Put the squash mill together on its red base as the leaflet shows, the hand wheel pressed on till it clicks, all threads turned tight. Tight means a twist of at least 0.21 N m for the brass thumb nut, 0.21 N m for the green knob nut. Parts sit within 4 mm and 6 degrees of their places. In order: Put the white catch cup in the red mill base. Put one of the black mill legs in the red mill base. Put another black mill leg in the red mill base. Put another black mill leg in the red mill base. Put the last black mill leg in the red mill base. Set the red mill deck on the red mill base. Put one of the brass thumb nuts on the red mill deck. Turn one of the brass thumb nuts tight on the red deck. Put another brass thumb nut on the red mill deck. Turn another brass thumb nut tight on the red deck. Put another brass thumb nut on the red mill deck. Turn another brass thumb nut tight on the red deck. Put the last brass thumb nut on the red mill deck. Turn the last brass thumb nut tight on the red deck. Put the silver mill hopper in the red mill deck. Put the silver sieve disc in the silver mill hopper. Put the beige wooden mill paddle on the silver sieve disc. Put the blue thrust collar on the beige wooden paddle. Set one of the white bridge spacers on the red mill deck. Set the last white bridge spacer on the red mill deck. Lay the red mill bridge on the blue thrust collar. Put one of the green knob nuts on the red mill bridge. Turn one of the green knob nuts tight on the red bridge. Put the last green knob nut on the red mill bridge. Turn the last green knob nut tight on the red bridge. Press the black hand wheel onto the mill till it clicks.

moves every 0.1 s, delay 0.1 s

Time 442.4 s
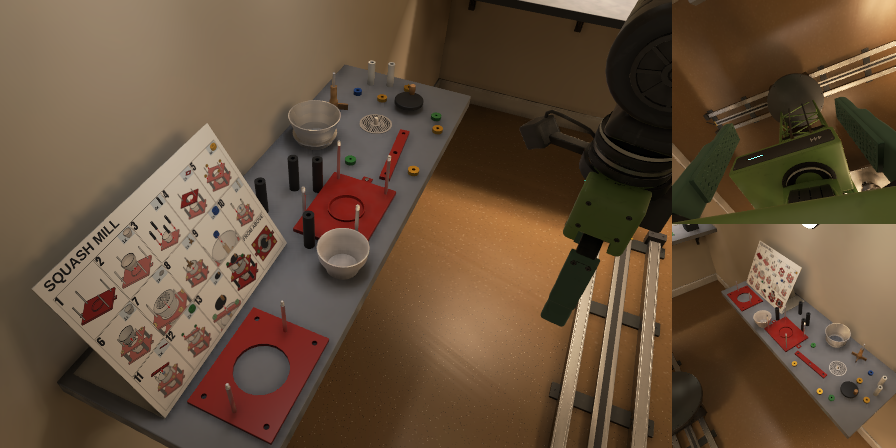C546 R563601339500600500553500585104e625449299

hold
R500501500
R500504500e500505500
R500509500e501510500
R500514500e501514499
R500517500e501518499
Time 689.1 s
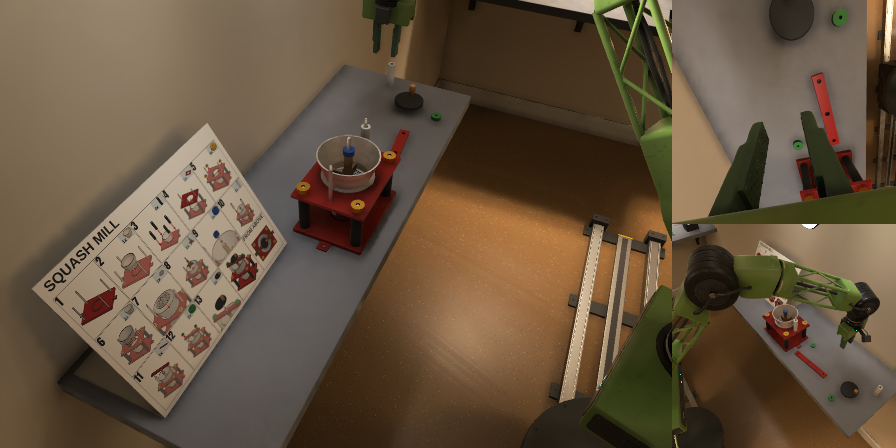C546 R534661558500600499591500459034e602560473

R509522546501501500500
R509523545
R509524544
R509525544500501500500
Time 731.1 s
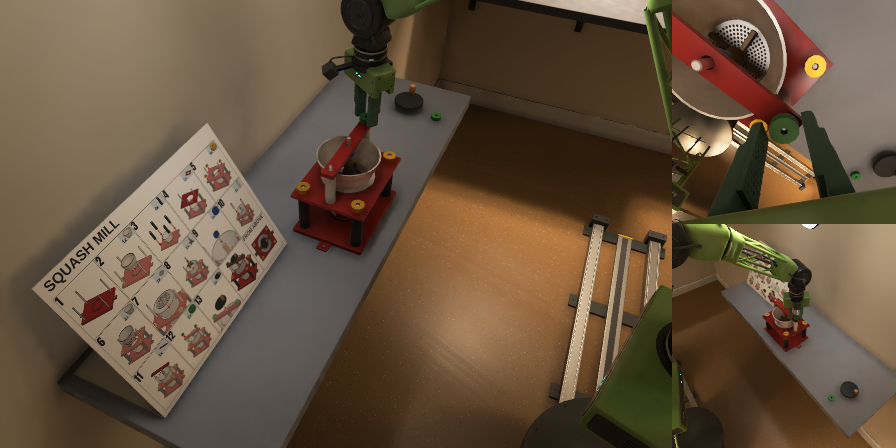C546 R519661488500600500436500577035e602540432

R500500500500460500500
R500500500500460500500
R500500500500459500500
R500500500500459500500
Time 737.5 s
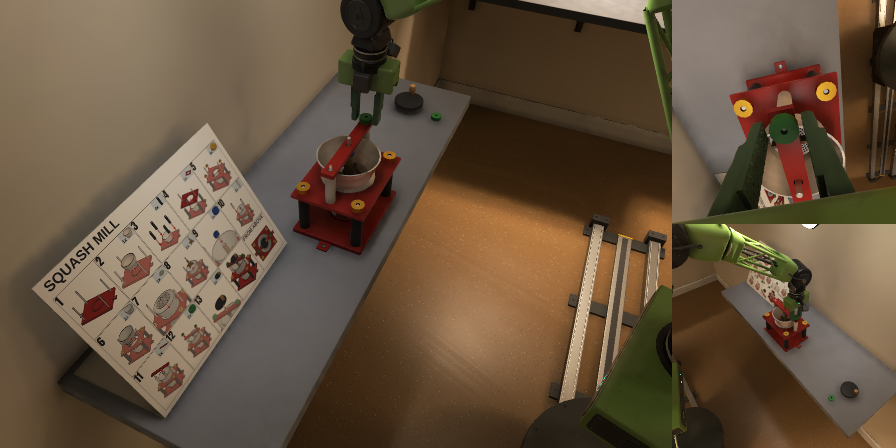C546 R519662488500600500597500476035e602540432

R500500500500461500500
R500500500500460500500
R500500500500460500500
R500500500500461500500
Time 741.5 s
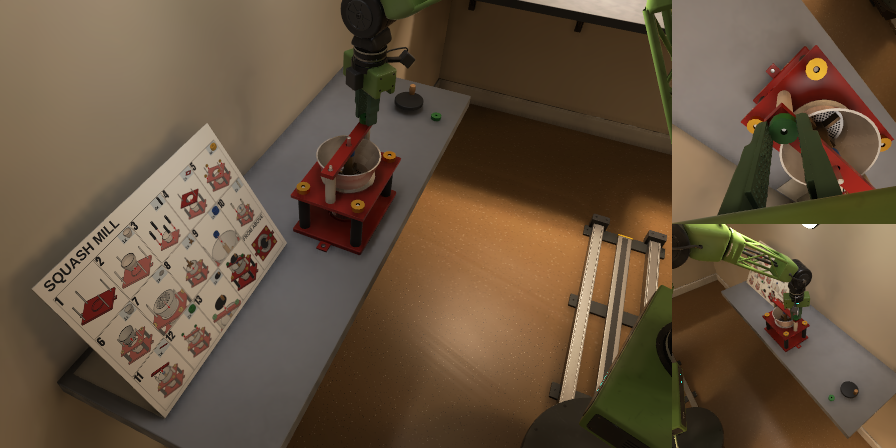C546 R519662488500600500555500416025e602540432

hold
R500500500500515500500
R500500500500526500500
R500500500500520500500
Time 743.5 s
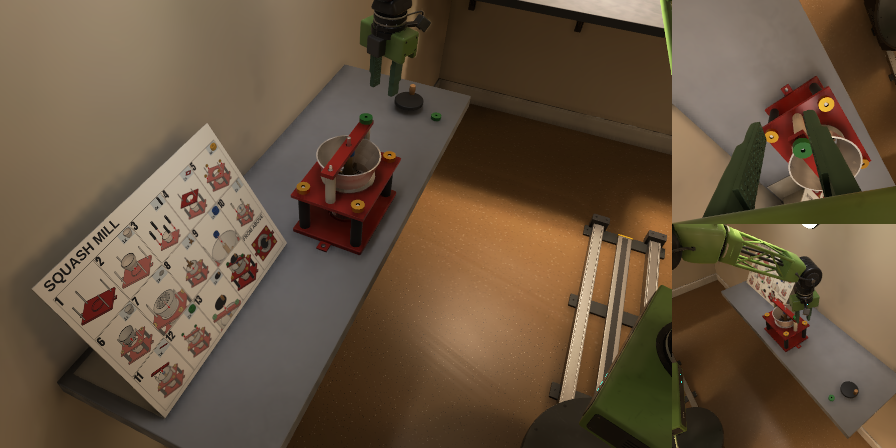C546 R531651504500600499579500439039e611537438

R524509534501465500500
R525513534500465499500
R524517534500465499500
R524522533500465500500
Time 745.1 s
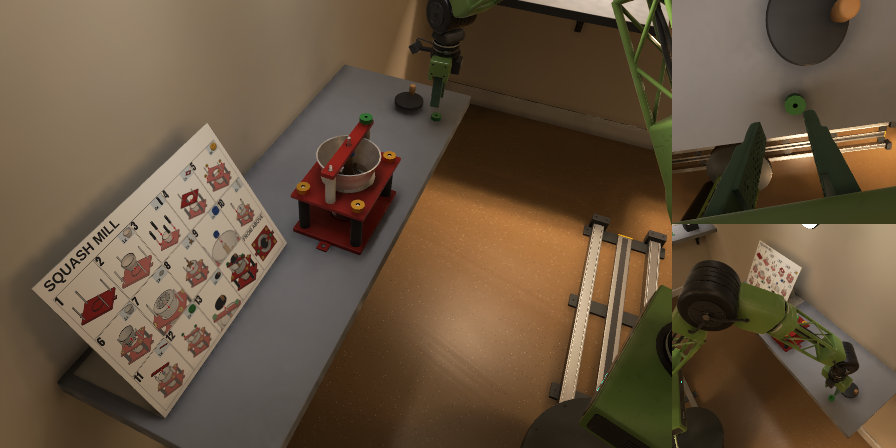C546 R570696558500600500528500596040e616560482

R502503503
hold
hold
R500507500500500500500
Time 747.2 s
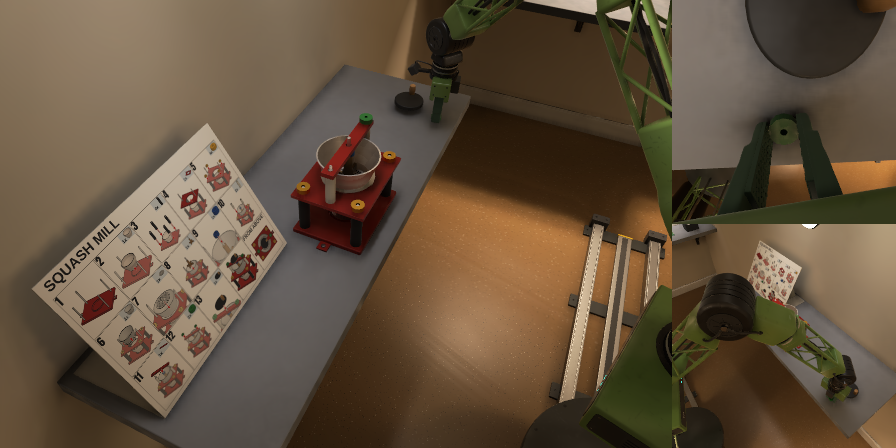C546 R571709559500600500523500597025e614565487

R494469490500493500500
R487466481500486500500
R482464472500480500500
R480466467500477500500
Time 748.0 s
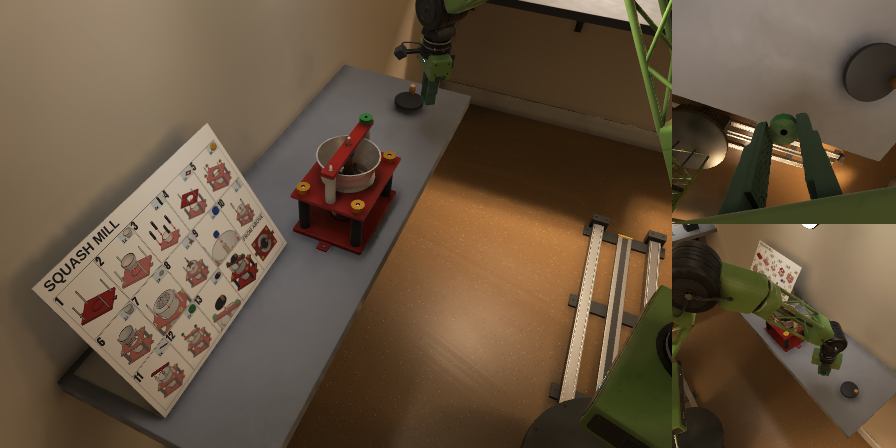C546 R558681538500600500472500596025e614548462

R478469464500475500500
R477471463499474500500
R476472464499473500500
R476473463500473500500
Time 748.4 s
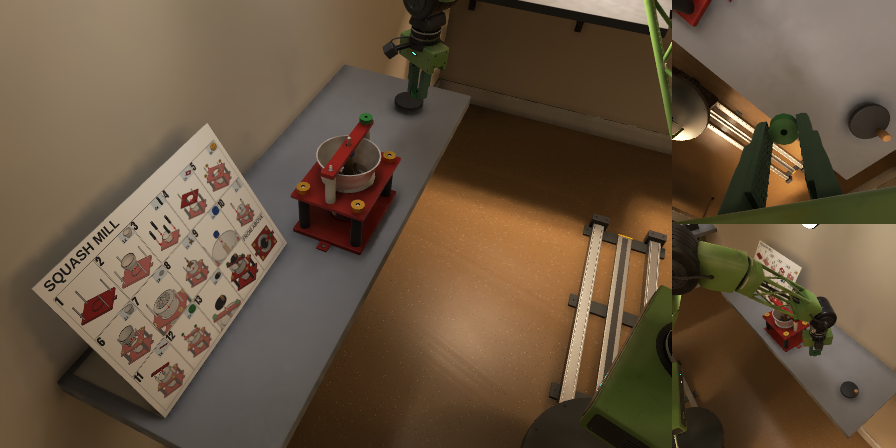C546 R548668522500600500437500577025e613541449

R476475462500473500500
R475477461500472500500
R475478460500472500500
R475480459500471500500
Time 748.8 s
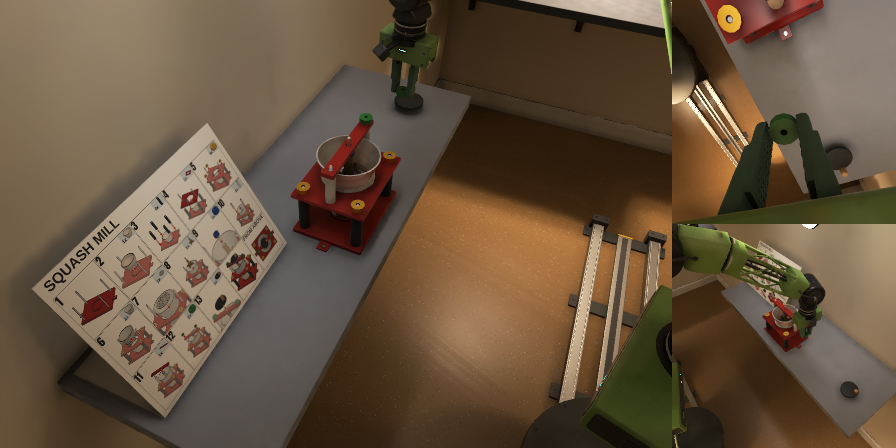C546 R537657506500600501410500544025e612536437

R474483459499471500500
R473486458499470500500
R473490457500469500500
R473493457500469500500
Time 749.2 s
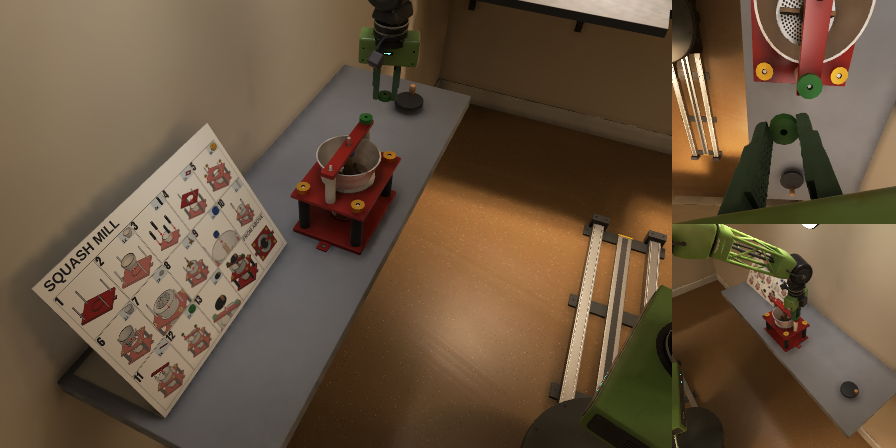C546 R525650487500600501400500500025e609534426

R473497457499469500500
R472499457499469500500
R472500456500469500500
R472500457500470501500
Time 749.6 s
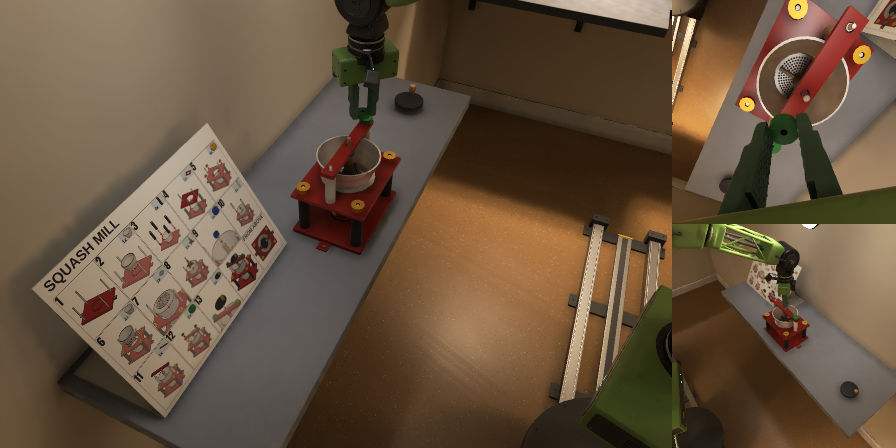C546 R513648468500600501411501454025e604534418

R475500461499472501500
R479500467499476500500
R485501476500483500500
R491501485500490500500
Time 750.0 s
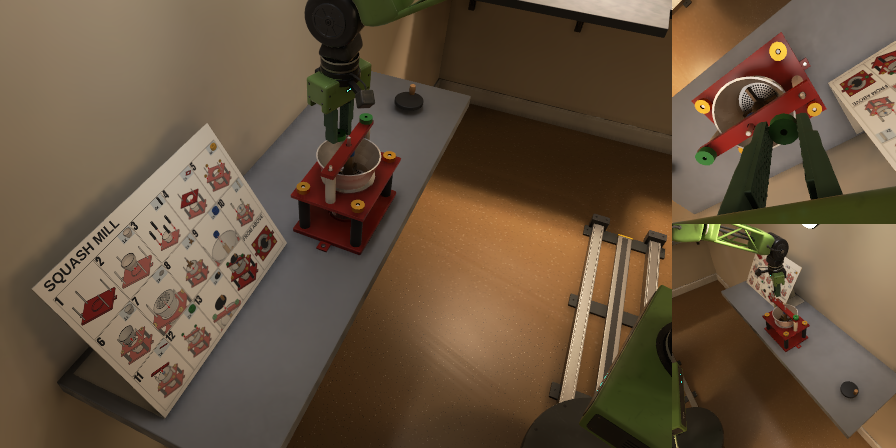C546 R503648452500600500436500423025e599535412

R497499494500495500500
R499500498
hold
hold
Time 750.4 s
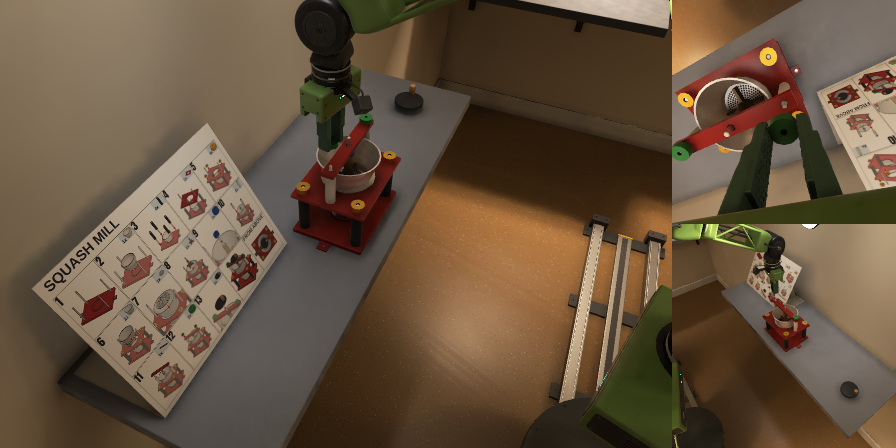C546 R501649449500600501441500419025e599536411

R500508501
R500516501
R499522500499500500500
R500522500
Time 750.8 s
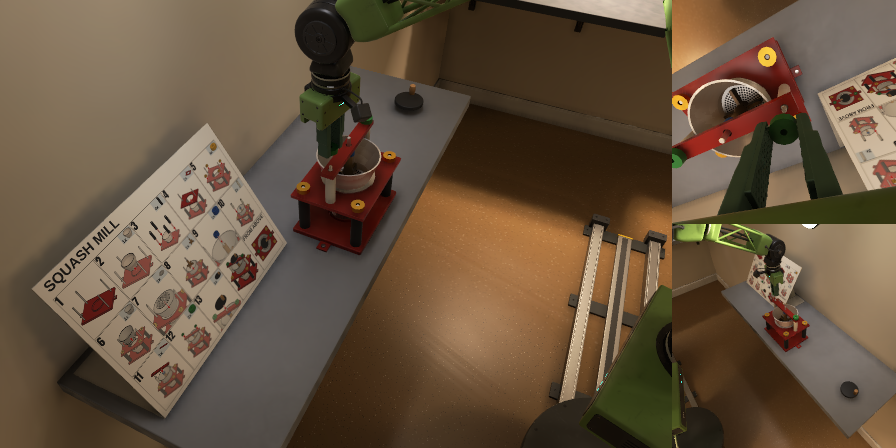C546 R501655449500600500441500419025e596537413

R500517500
R500512500
R500508500
R500508500
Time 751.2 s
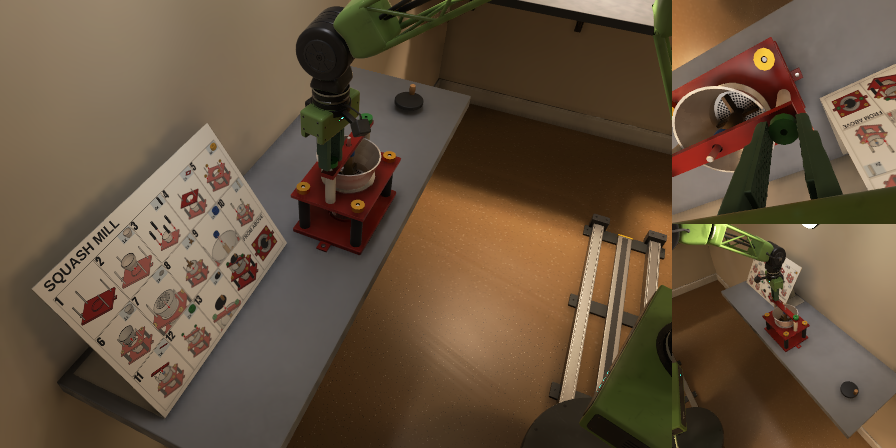C546 R501661450500600500441500419025e594539414

hold
hold
R500501500500517500500
R500501500500534500500
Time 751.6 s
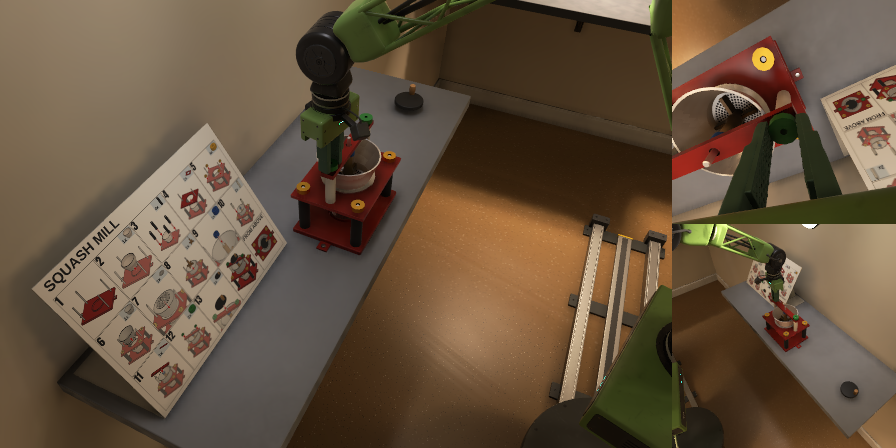C546 R501661450500600500434500425025e594539414

R500501500500540500500
R500501500500541500500
R500501500500541500500
R500501500500541500500
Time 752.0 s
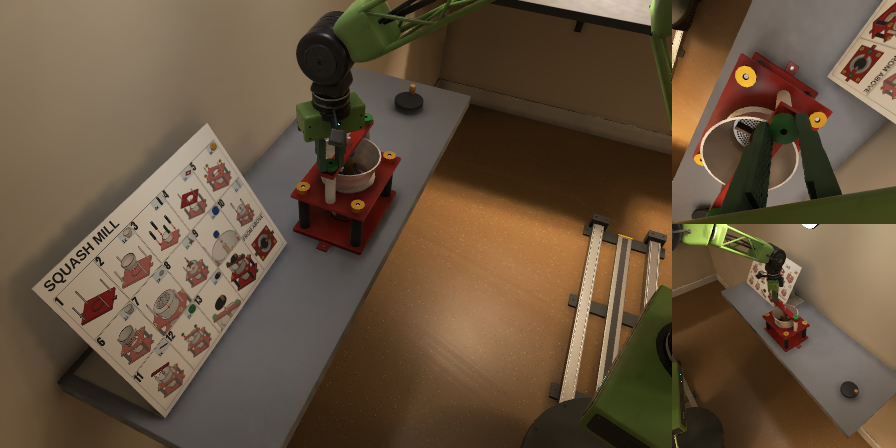C546 R501661450500600500403500476025e594539414

R500501500500541500500
R500501500500541500500
R500501500500541500500
R499501500500541500500
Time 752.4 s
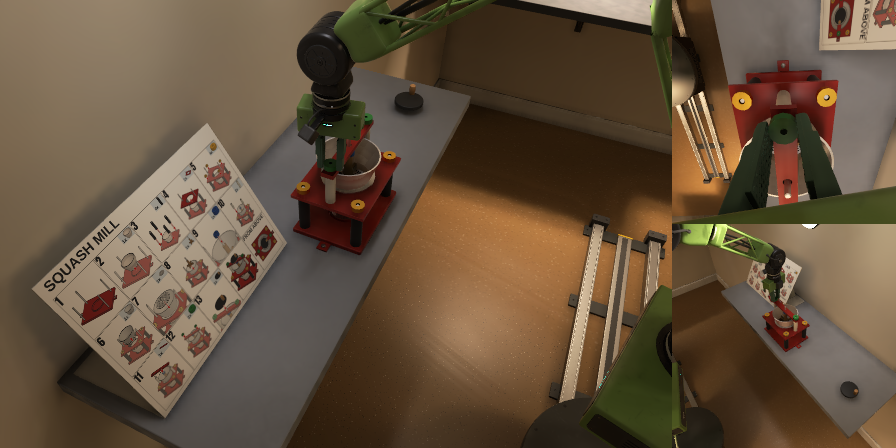C546 R501662450500600500407500537025e594539414

R499501500500541500500
R499501500500541500500
R499501500500541500500
R499501500500541500500
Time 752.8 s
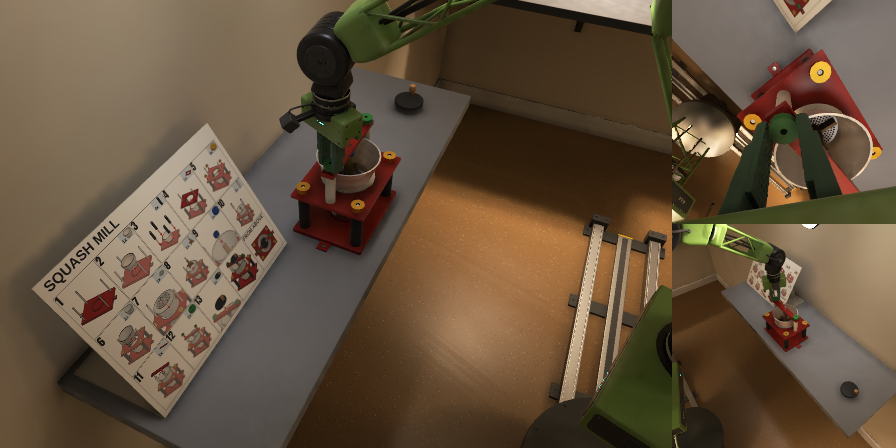C546 R501662450500600500445500584025e594539414

R499501500500540500500
R499501500500540500500
R499501500500541500500
R499501500500541500500
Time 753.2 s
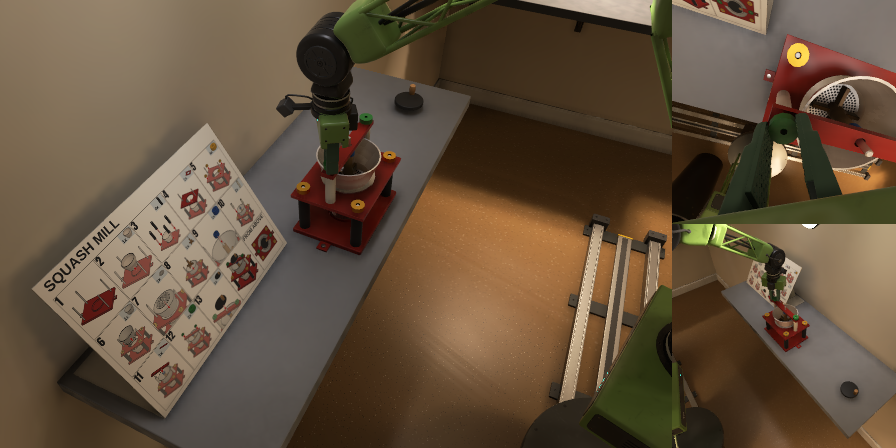C546 R502662449500600501503499600025e594539413

R499501500500541500500
R499501500499541500500
R499501501499541500500
R499501501500541501500
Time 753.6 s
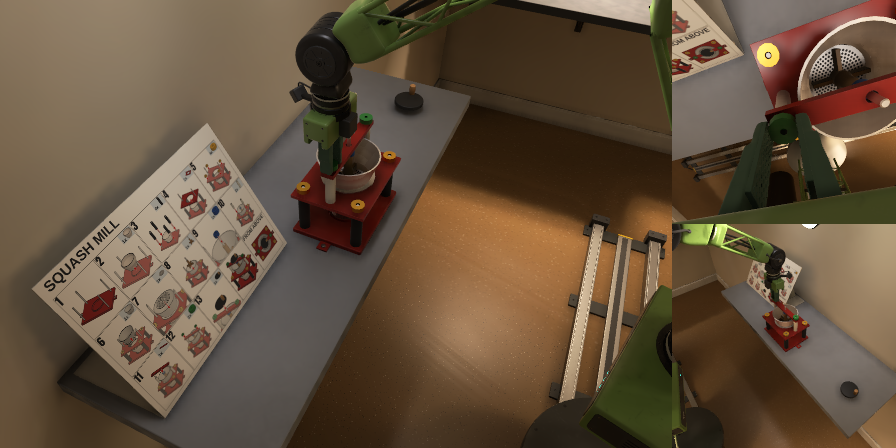C546 R501662449501600500560499580025e593539414

R499501501500541501500
R499501501500541500500
R499501501500541500500
R499501501500541501500
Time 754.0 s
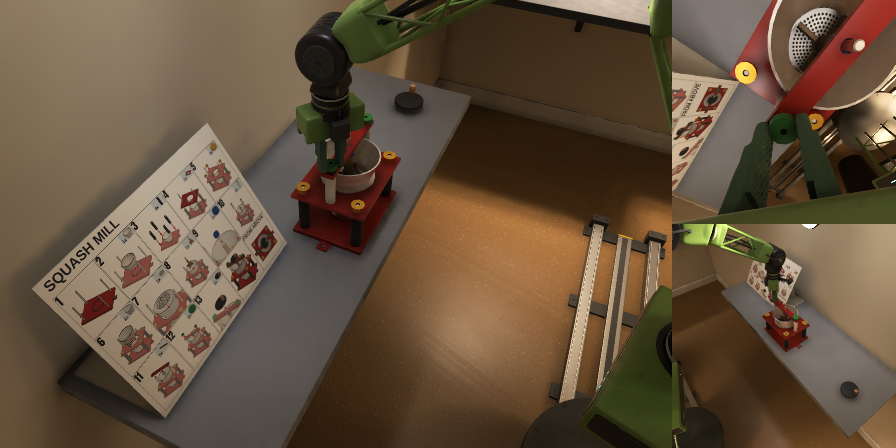C546 R501662449501600500595499531025e593539414

R499501501500541501500
R499501501500540500500
R500501501500540500500
R500501501500541501500
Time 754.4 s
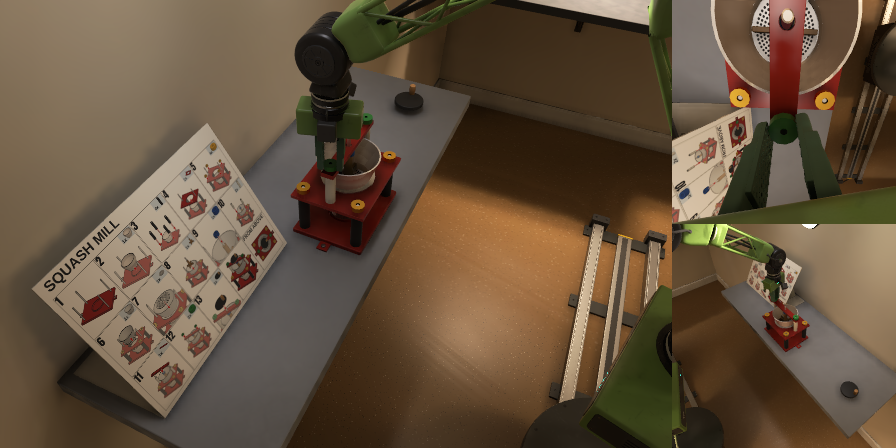C546 R501662449501600499596499471025e593539414

R500501501500541500500
R500501501500541500500
R500501501501541500500
R500500501501541500500
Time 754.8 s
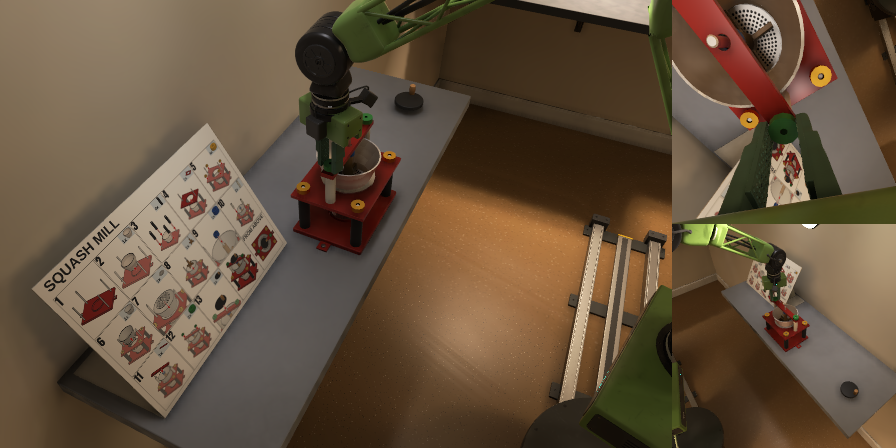C546 R501662449500600499562499421025e593539414

R500500501501541500500
R500500501501541500500
R500500501500541500500
R500500501500535500500
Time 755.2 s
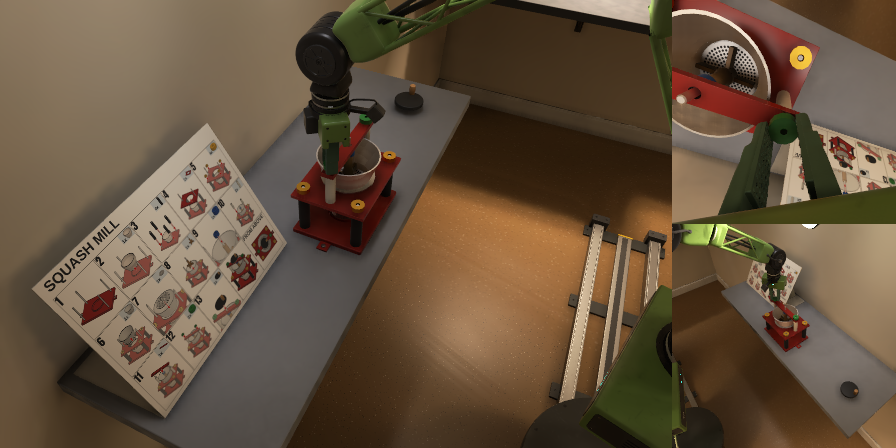C546 R501662449500600499504499400025e594539414

R500500501501519500500
R500500500501506500500
hold
hold
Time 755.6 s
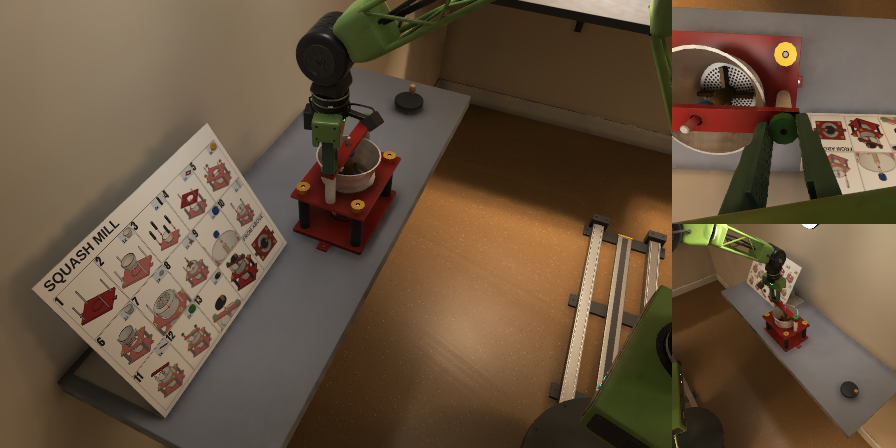C546 R501662449500600499487499401025e594539414

R501500501500499500510
R501500501500496500500
R500500500501482500500
R500500500500467500500
R500500500500460500500
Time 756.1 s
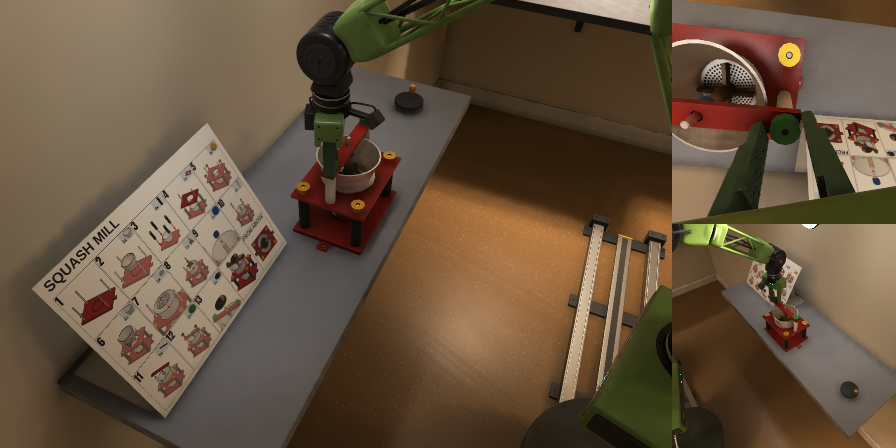C546 R501662449500600500506500400035e594539414

R500500501500459500500
R500500499500460500500
R500500500500460500500
R500500500500459500500
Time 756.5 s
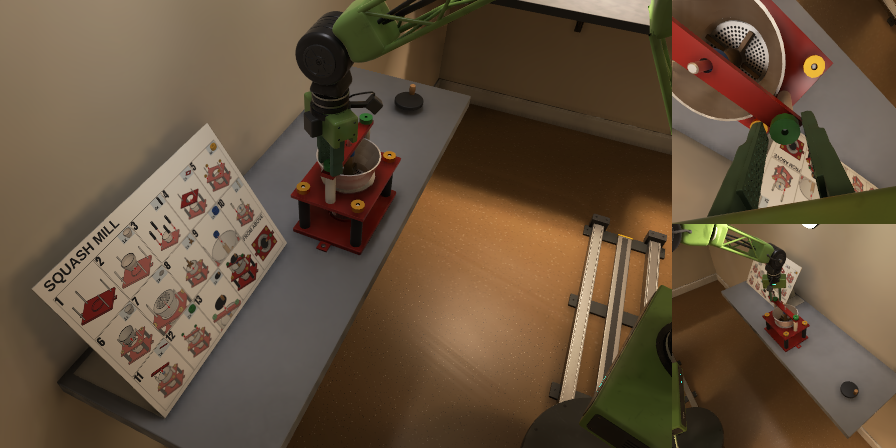C546 R501662449500600500562499422035e593539414

R500500500500460500500
R500500500500460500500
R500499500500460500500
R500500500500460500500
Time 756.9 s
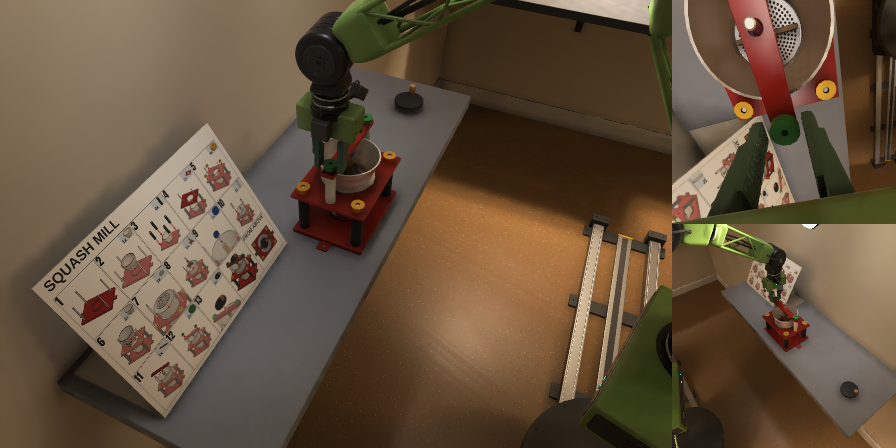C546 R501662450500600500596500473035e593539414

R500500500500459500500
R500500500500459500500
R500500500500460500500
R500500500500460500500
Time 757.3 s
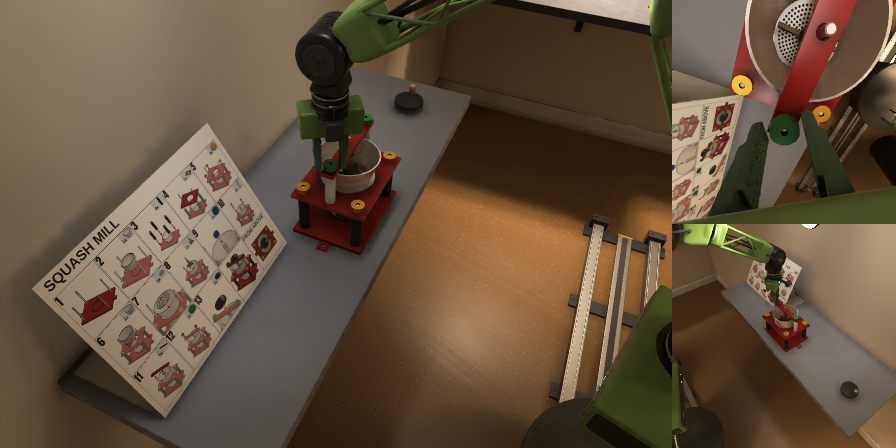C546 R501662450500600500594500533035e594539414

R500500500500460500500
R500500500500460500500
R500500500500460500500
R500500500500459500500
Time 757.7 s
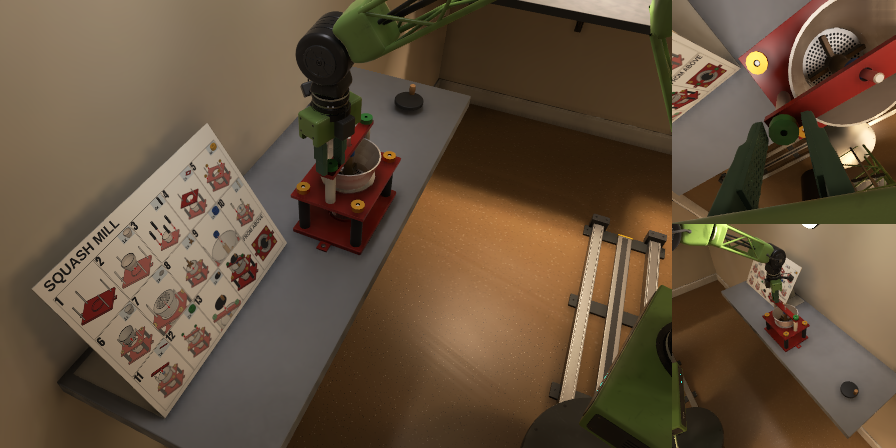C546 R501662450500600500558500581035e594539414

R500500500500459500500
R500500500500460500500
R500499500500460500500
R500499500500460500500
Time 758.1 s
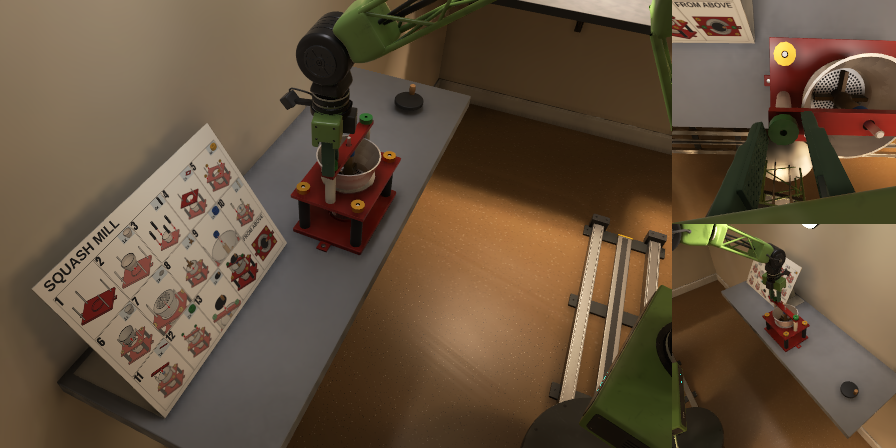C546 R501662450500600500500500600035e594539414

R500500500500460500500
R500500500500460500500
R500500500500460500500
R500500500500459500500
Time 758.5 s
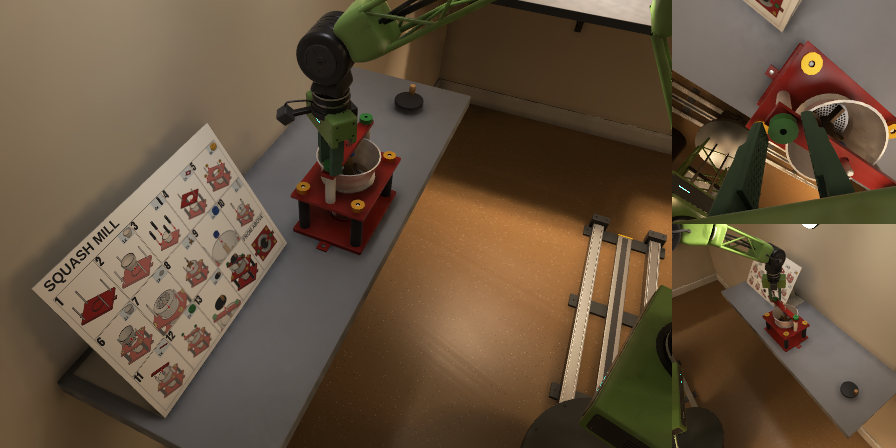C546 R501661450500600500443500582035e594539414

R499500500500459500500
R499500500500460500500
R500500500500460500500
R501500500500460500500
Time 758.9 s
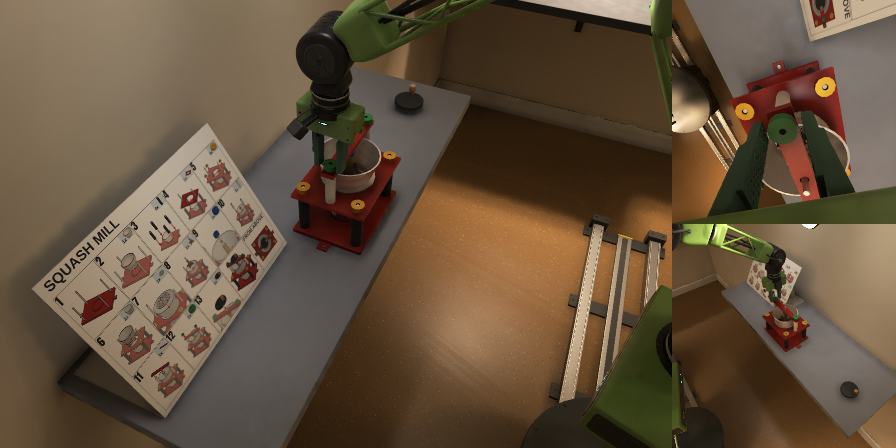C546 R501661450500600500406500533035e594539414

R500500500500460500500
R500500500500460500500
R500500500500459500500
R500499500500459500500
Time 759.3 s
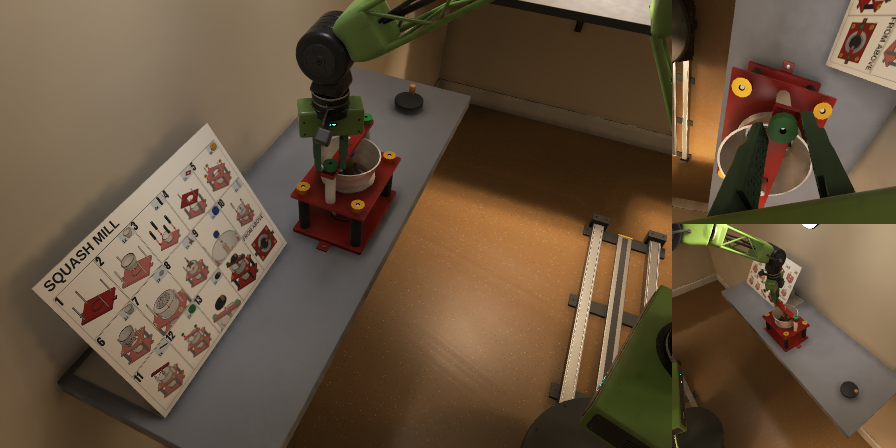C546 R501661450500600500404500473035e594539414

R500500500500468500500
R500500500500485500500
R500500500500497500465
R500500500500501500500
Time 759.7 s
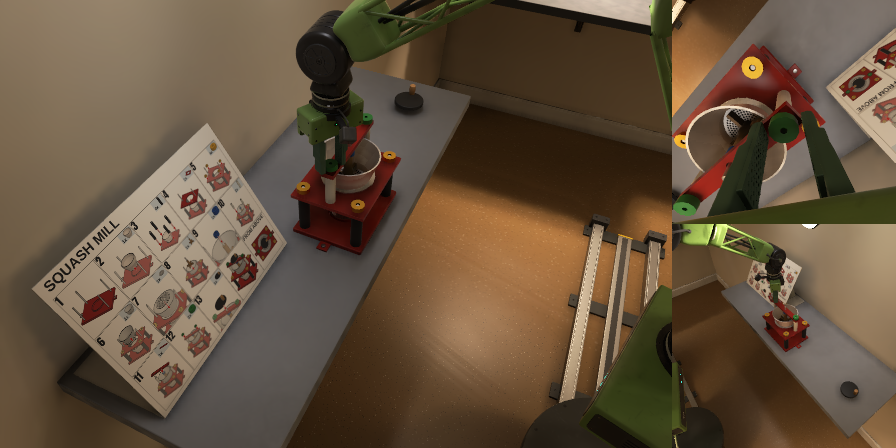C546 R501661450500600500420500440035e594539414

R500500500500509500500
R500500500500524500500
R500500500500536500500
R500500500500540500500
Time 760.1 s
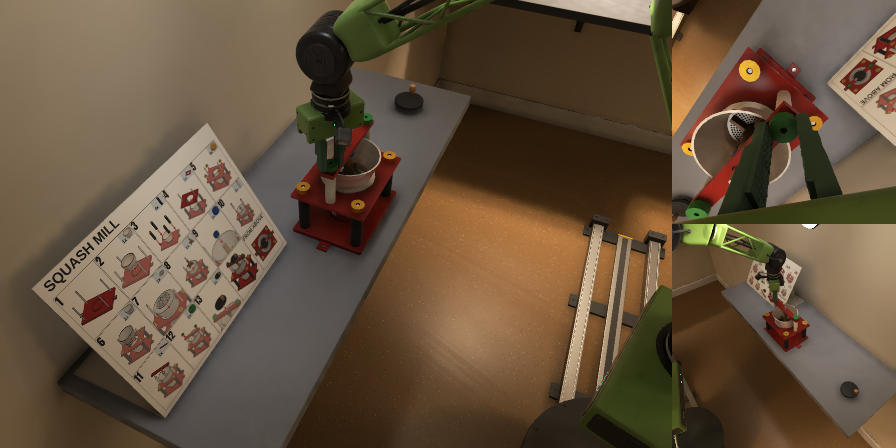C546 R501661450500600500408500461025e594539414

R500500500500540500500
R500500500500540500500
R499500500500541500500
R499500500500541500500
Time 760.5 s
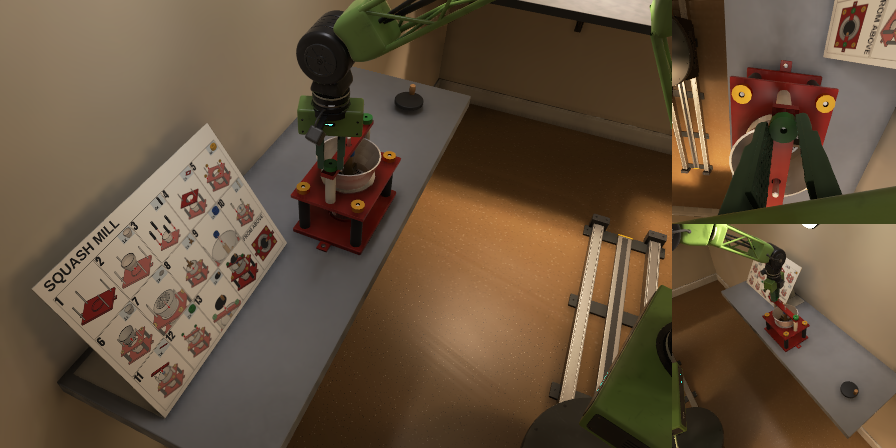C546 R501661450500600500402500521025e594539414

R499500500500540500500
R499500500500540500500
R499500500501540500500
R499500500501541500500
